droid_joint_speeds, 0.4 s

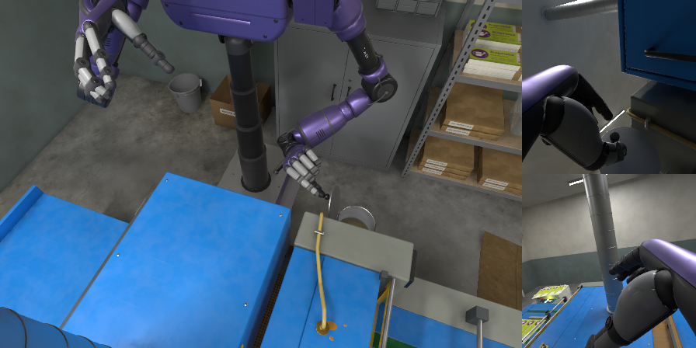R joints 50 11 -33 142 20 -97 80, 619 21 1597, 35 75 -57, 92 -14 37, 168, tips 26 -19 216, 37 182 218, 7 183 219, -22 184 213, -49 181 180. L joints -16 33 -48 102 -105 -97 77, 450 486 1032, 55 83 -12, -51 22 -83, 34, tips 26 -40 218, 26 -124 219, 11 -76 130, -17 -71 116, -37 -68 104. Torso joints 757. Camera 1149 590 2107, -53 -25 -81, -36 93 -6

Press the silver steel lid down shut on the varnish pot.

[0.00, 0.00, 0.00, 0.00, 0.00, 0.00, 0.00, 0.00, 0.000, 0.000, 0.000, 0.000, 0.000, 0.000, 0.000, 0.000, 0.000, 0.000, 0.000, 0.000, 0.000, 0.000, 0.000, -0.01, 0.08, 0.06, 0.04, 0.06, 0.03, 0.03, 0.79, 0.000, 0.000, 0.000, 0.000, 0.000, 0.000, 0.000, 0.000, 0.000, 0.000, 0.000, 0.000, 0.000, 0.000, 0.000, 0.000]
